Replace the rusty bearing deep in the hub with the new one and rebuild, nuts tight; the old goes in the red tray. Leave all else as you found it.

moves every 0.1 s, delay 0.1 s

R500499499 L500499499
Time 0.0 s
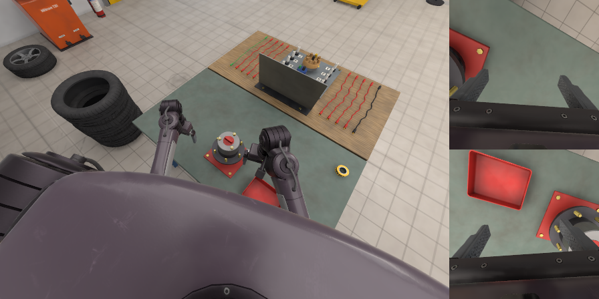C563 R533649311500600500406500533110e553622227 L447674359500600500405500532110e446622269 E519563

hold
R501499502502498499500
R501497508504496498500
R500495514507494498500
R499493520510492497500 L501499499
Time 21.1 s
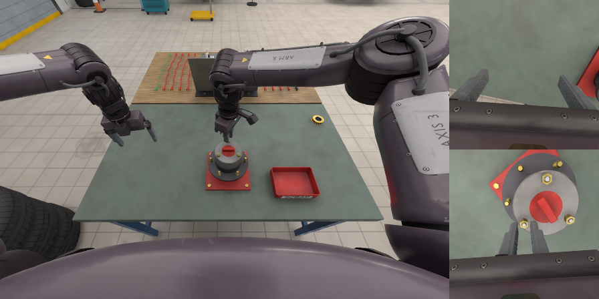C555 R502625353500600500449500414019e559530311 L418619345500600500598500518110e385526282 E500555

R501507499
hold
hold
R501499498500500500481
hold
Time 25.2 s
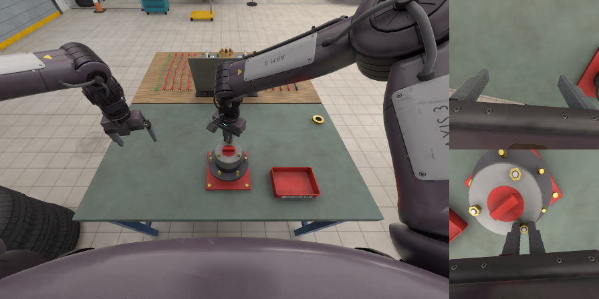C555 R502627353500600500416500554012e551517307 L418619345500600500598500518110e385526283 E500555

hold
hold
R501500498500513500500
R501500498500536500500
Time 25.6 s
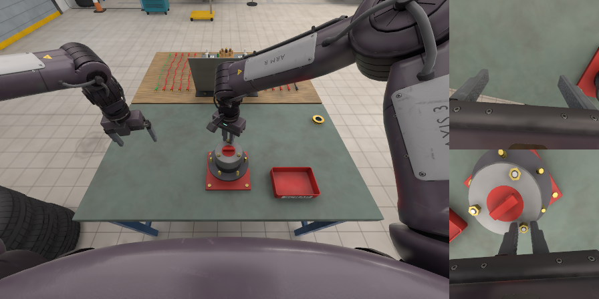C555 R502627353500600500416500554019e551517307 L419619345500600500598500518110e385526282 E500555

R502500499500552500500
R502499499500557500500
R501499499500557500500
R501500498500557500500
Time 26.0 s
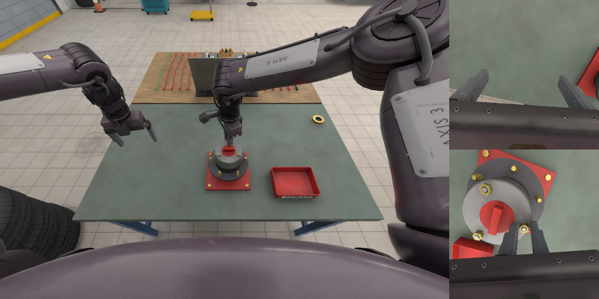C555 R502627353500600500470500595019e555522309 L419619345500600500598500518110e385526282 E500555

R501500498500557500500
R501499499501557500500
R501499499501557500500
R501499498500557500500
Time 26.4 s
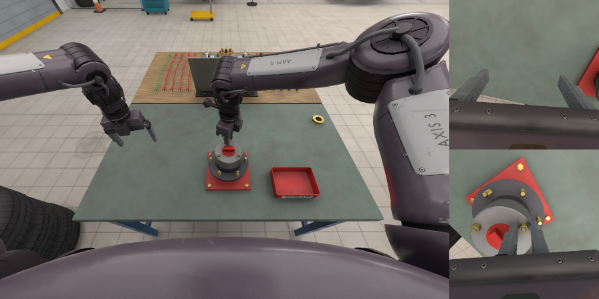C555 R502627353500600500553500585019e559530311 L418619345500600500598500518110e385526282 E500555

R501500498500557500500e499508502
R501500499500558500500
R501499499500558500500e497503501
R501500498500557500500e495498500
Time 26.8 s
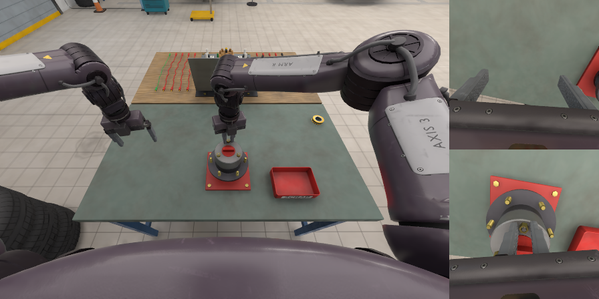C555 R502628353500600500599500514019e561534312 L418619345500600500598500518110e385526282 E500555

R501499499501557499500e496500500
R502499498500557499500e495503501
R501499498500557500500e497500500
R501499499501557500500e497503501
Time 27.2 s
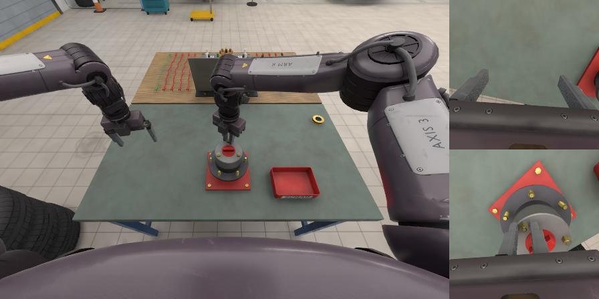C555 R502627353500600500574500433019e560534312 L418619345500600500598500518110e385526282 E500555

R501499499500558500500e496503501
R501500499500558500500e497500500
R501500499501557500500e497500500
R501499498500557500500e498500500
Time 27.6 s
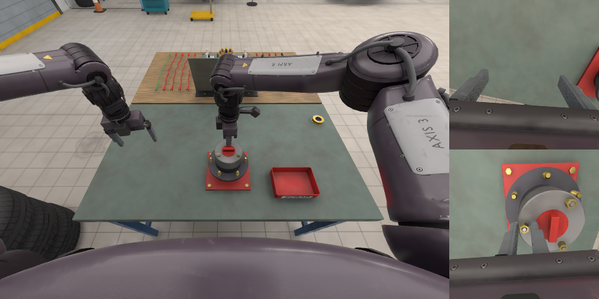C555 R502628353500600500496500400019e560534312 L418619345500600500598500518110e385526282 E500555

R501499498500558500500e497503501
R501499499500558500500e496503501
R502500499500544500481
R501499499500521500500
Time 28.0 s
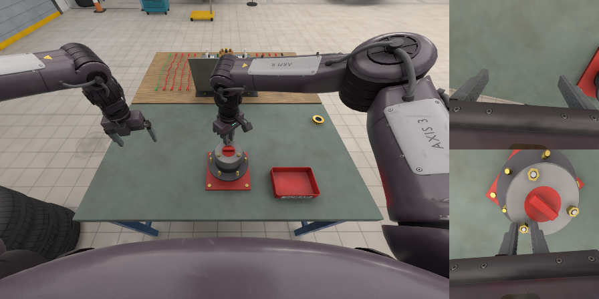C555 R502628353500600500421500439019e560534313 L418619345500600500598500518110e385526282 E500555

hold
hold
hold
hold
R501499498501487500500e497494499
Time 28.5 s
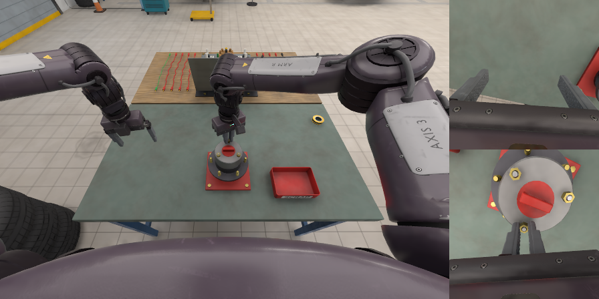C555 R502627353500600500411500455012e560535313 L418619345500600500598500518110e385526282 E500555

R501499498500464500500
R501499498500448500500
R501499498500443500500e492487497
R501499499500443500500
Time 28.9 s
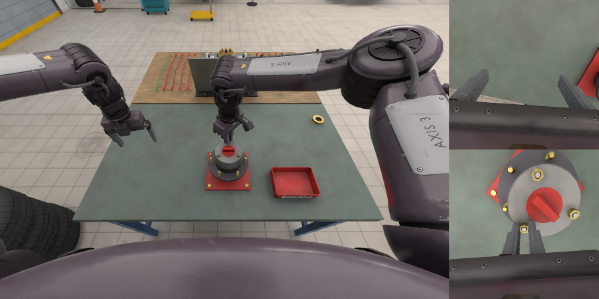C555 R502628353500600500441500419012e559531312 L418619345500600500598500518110e385526282 E500555

R501499499500443500500e490486496
R501499499500442500500
R502499499500443500500
R502499499500443500500
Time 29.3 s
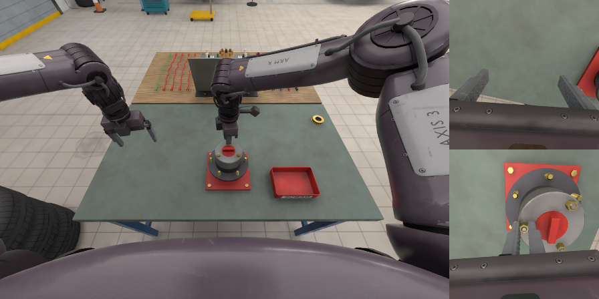C555 R502627353500600500524500403012e556525310 L418619345500600500598500518110e385526283 E500555

R502499499499443500500e495498499
R501499499499443500500e499505502
R501499499500443500500e498503501
R501499499500442500500e497501500
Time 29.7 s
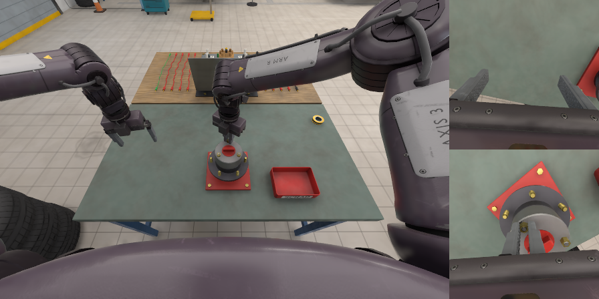C555 R502628353500600500590500456012e555523309 L419619345500600500598500518110e386526283 E500555

R501499499500442500500e497502501
R501499499500443500500e498502501
R501499499500443500500e497502501
R501499499499443500500e497501500
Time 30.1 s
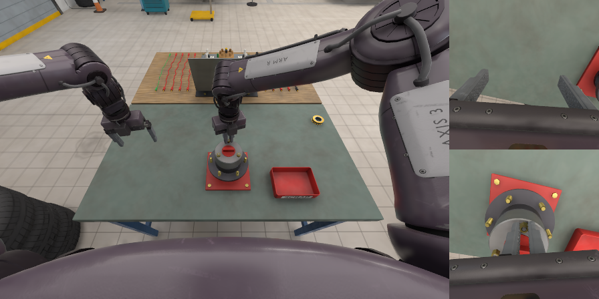C555 R502628353500600500591499540012e555522309 L419619345500600500598500518110e385526283 E500555

R501499499499443500500e496501500
R501499499499442500500e497501500
R501499499500442500500e498502501
R501499499500443501500e499503501
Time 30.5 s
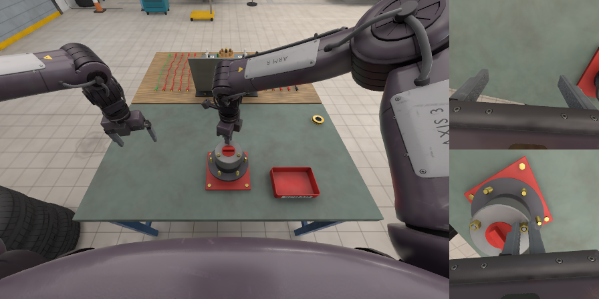C555 R502627353500600500528500596012e554522309 L418619345500600500598500518110e385526283 E500555

R501499499499443500500e496503501
R501499499499442500500e495500500
R501499499500443500500
R501499499500456500500
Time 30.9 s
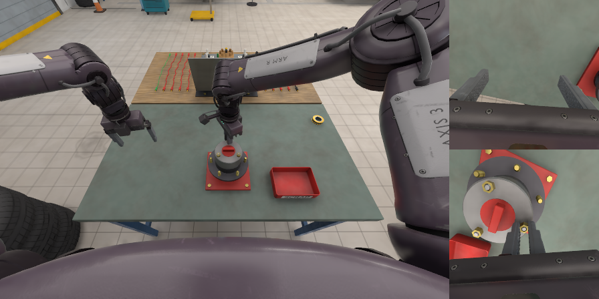C555 R502627353500600500444500583012e554522309 L418619345500600500598500518110e385526283 E500555

R501499499500479500500
R501499499500494500500
hold
hold
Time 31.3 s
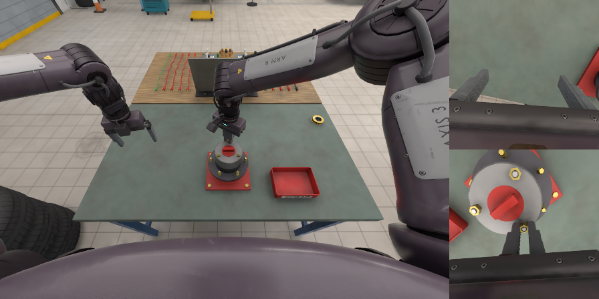C555 R502627353500600500416500554012e552519308 L418619345500600500598500518110e385526283 E500555

R501499499500501500510
R501499499500501500507
hold
hold
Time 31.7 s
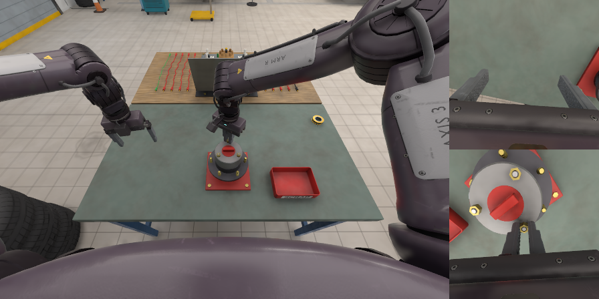C555 R502627353500600500416500554012e552519308 L418619345500600500598500518110e385526283 E500555

hold
hold
R501500498500513500500
R501500498500536500500
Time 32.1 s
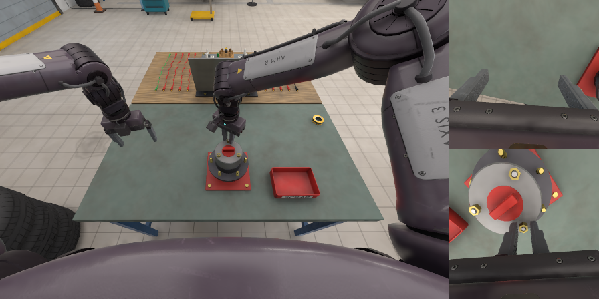C555 R502627353500600500418500557019e552519308 L419619345500600500598500518110e385526282 E500555

R501500498500552500500
R502499499500556500500
R501499499501557500500
R501500499501558500500
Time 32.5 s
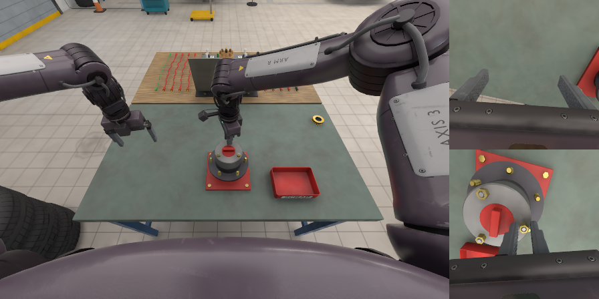C555 R502627353500600500480500598019e556524310 L419619345500600500598500518110e385526282 E500555

R501500498500557500500
R501499498500557500500
R501499499501557500500
R501500499501557500500e501510502
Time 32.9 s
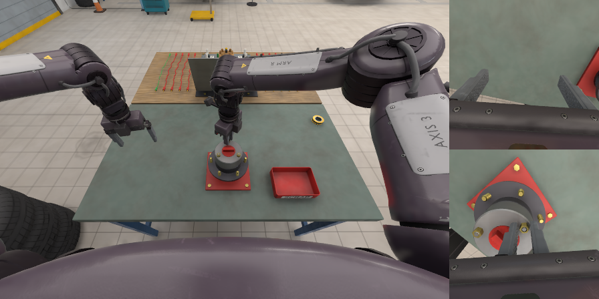C555 R502627353500600500562500578019e559532312 L418619345500600500598500518110e385526282 E500555

R501500498500557500500e498505501
R501499498500557500500e498500500
R501499498500558500500e497503501
R501499499500557500500e496503501
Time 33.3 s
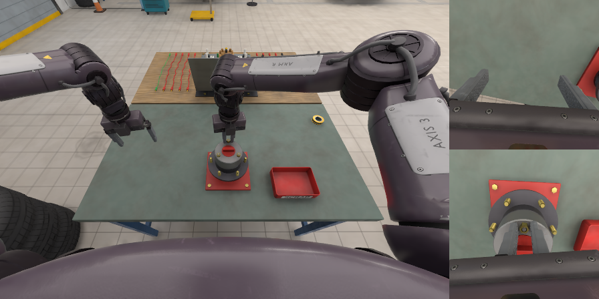C555 R502627353500600500600500503019e560534312 L418619345500600500598500518110e385526282 E500555

R501500499500557500500e496499500
R501499499501558500500e498500500
R502499498500558499500e496503501
R502499498500557500500e496502501
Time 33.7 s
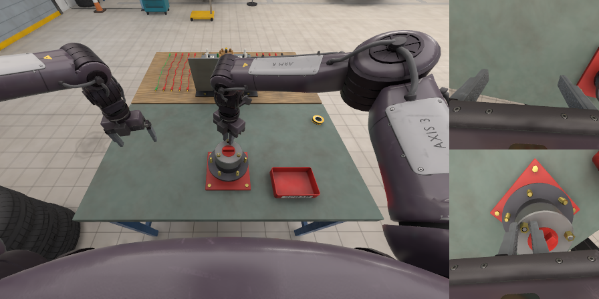C555 R502627353500600500566500425019e560534312 L418619345500600500598500518110e385526282 E500555

R500499499501557500500e496503501
R501500499500557500500e496500500
R501500498500557500500e496499500
R501499499500557500500e497503501
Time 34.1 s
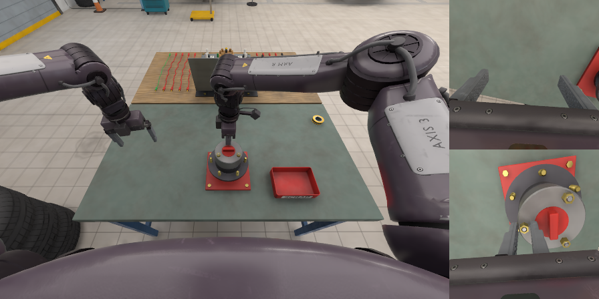C555 R502627353500600500486500401019e560534312 L418619345500600500598500518110e385526282 E500555

R501499498500558500500e496503501
R502499499500558500500e497500500
R501499499501544500481e496498500
R501499498501521500500
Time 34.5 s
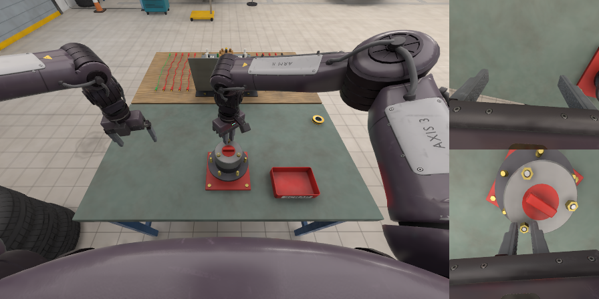C555 R502627353500600500416500446019e560534312 L418619345500600500598500518110e385526282 E500555

R501499498500505500500
hold
hold
hold
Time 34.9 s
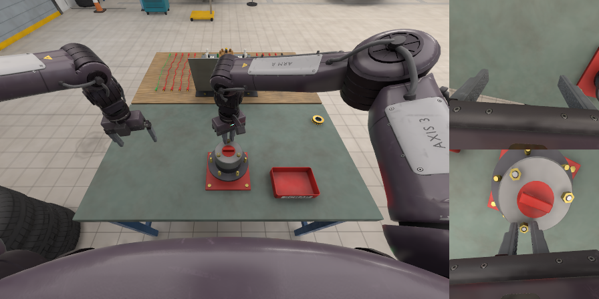C555 R502627353500600500411500454019e560533312 L418619345500600500598500518110e385526282 E500555

hold
hold
hold
hold
R501500499500487500500
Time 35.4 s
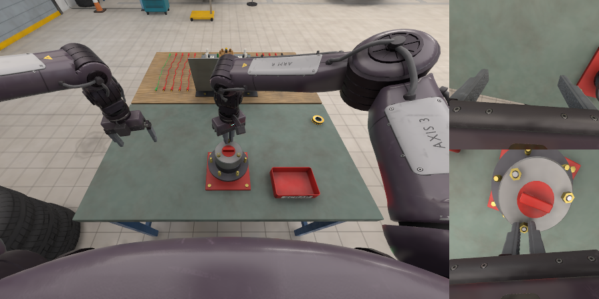C555 R502627353500600500411500454012e560533312 L418619345500600500598500518110e385526282 E500555

R501499499500464500500e493491498
R501499499500448500500
R501499499500443500500
R501499499500443500500e490485496
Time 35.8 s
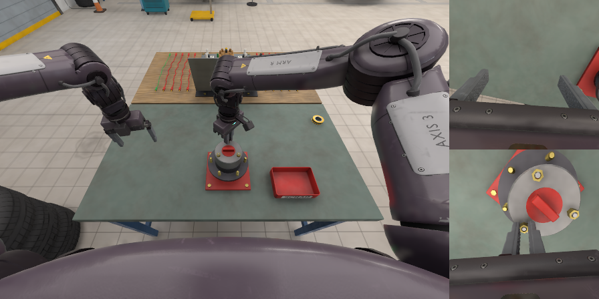C555 R502627353500600500441500419012e558530312 L418619345500600500598500518110e385526283 E500555

R501499499500443500500
R501499499500443500500
R501499499500443500500
R501499499500443500500e495498499
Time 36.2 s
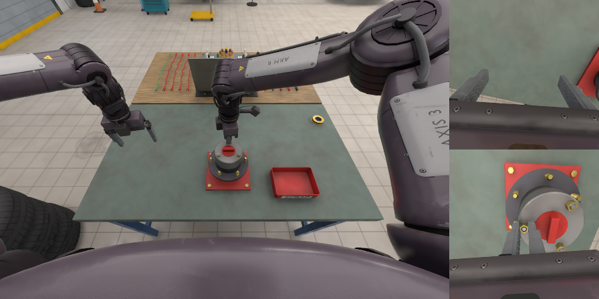C555 R502627353500600500524500403012e555523310 L418619345500600500598500518110e385526283 E500555

R501499499500443500500e499505502
R501499499499443500500
R501499499499442500500e496501500
R501499499500442500500e499504501
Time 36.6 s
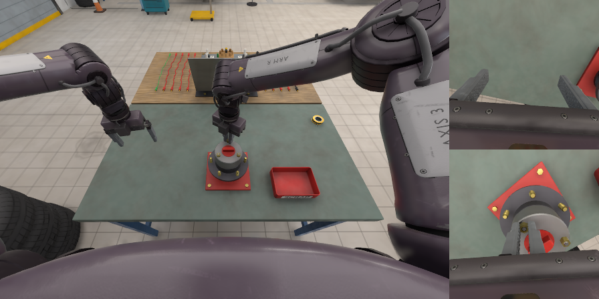C555 R502627353500600500590500456012e554522309 L418619345500600500598500518110e385526283 E500555

R501499499500443500500e499505502
R501499499500443500500e498502501
R501499499500443500500e497500500
R501499499500442500500e496500500
